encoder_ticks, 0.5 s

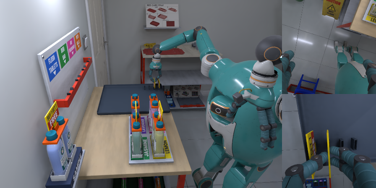R joints 86 133 -104 103 109 -63 -4, 211 -642 82, 5 -1 -100, 97 -24 5, 0, tips 0 -9 145, 12 8 147, -12 8 146. L joints 14 134 31 123 -37 88 -42, 270 255 316, 0 0 -100, 0 -100 0, 126, tips 0 75 145, 12 -74 147, -12 -74 147. Torso joints 469. Base. Camera 714 594 676, -27 -84 -47, -95 30 0
3021,3561,868,3223,3288,1337,1998,0,0,-9,145,12,8,147,-12,8,146,2209,3569,2402,3445,1623,3048,1572,126,0,75,145,12,-74,147,-12,-74,147,469,0,0,2048

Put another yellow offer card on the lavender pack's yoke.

3031,3588,966,3240,3295,1236,2027,0,0,0,141,12,1,143,-12,1,143,2211,3569,2402,3445,1623,3050,1572,126,0,75,145,12,-74,147,-12,-74,147,468,0,0,2048
